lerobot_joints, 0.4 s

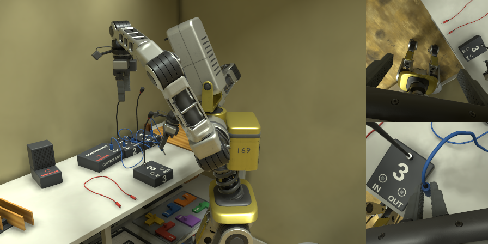R joints 58 123 -88 141 -109 39 -159, 252 -401 935, 40 5 -92, 11 -99 0, 13. L joints 154 9 -112 74 -28 102 -121, 341 18 1322, 0 0 -100, 0 -100 0, 110. Torso joints 437. Base. Camera 121 1265 1688, 2 -93 -35, -100 -2 0
{"right_j1.pos": 58.4, "right_j2.pos": 122.7, "right_j3.pos": -88.1, "right_j4.pos": 141.2, "right_j5.pos": -108.9, "right_j6.pos": 38.7, "right_j7.pos": -159.1, "right_grip.pos": 12, "left_j1.pos": 153.8, "left_j2.pos": 9.0, "left_j3.pos": -112.4, "left_j4.pos": 74.1, "left_j5.pos": -28.2, "left_j6.pos": 101.9, "left_j7.pos": -121.4, "left_grip.pos": 100, "t1.pos": 436.9, "forward.pos": 0.0, "left.pos": 0.0, "turn_left.pos": 0.0}

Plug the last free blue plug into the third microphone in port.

{"right_j1.pos": 54.0, "right_j2.pos": 126.3, "right_j3.pos": -94.8, "right_j4.pos": 141.8, "right_j5.pos": -118.5, "right_j6.pos": 13.7, "right_j7.pos": -163.4, "right_grip.pos": 0, "left_j1.pos": 153.8, "left_j2.pos": 9.0, "left_j3.pos": -112.4, "left_j4.pos": 73.8, "left_j5.pos": -28.2, "left_j6.pos": 102.1, "left_j7.pos": -121.5, "left_grip.pos": 100, "t1.pos": 435.8, "forward.pos": 0.0, "left.pos": 0.0, "turn_left.pos": 0.0}
